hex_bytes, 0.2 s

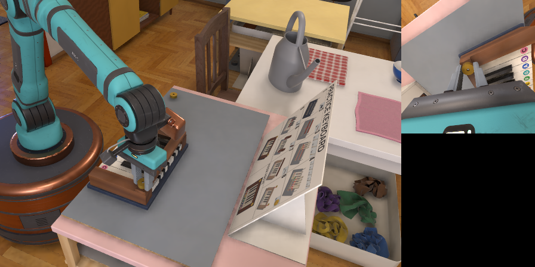R -92 642 567, 0 100 0, -82 0 57, 25. Camera 731, 5 64 76, 100 -8 0

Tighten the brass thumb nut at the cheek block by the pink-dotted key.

8037F27F67FD7FF954FFE
